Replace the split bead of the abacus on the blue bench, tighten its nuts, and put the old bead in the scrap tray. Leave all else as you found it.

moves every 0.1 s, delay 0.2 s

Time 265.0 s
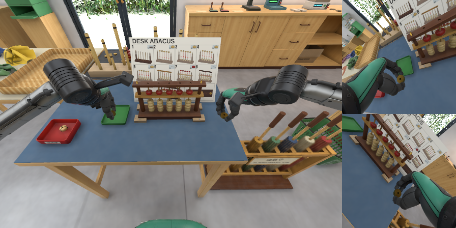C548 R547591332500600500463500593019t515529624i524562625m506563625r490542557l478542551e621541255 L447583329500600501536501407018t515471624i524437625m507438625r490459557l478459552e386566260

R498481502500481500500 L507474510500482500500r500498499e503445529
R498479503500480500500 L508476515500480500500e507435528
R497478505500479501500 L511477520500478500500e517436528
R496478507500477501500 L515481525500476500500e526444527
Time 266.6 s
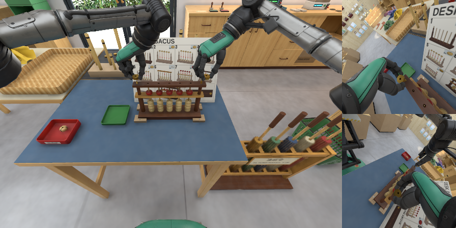C548 R530568358499600499403499474019t515529624i524562625m506563625r490543556l478542551e584535292 L466569359500600500596500472018t515471624i524437625m507438625r490457556l478458551e427520295

hold
R500501500
hold
hold
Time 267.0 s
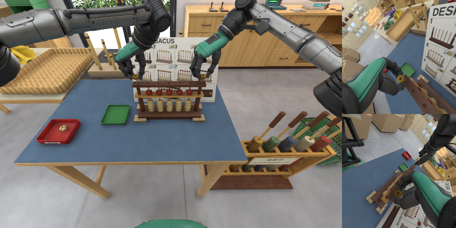C548 R528570361499600500404499473019t515529624i524562625m506563625r490543556l478542551e578535294 L466569359500600500596500472018t515471624i524437625m507438625r490457556l478458551e427519295

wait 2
R500500500 L500499501
L500500501e502494499
R500502500t499512497 L500502501e502494499
R500504500 L500503500e501493498
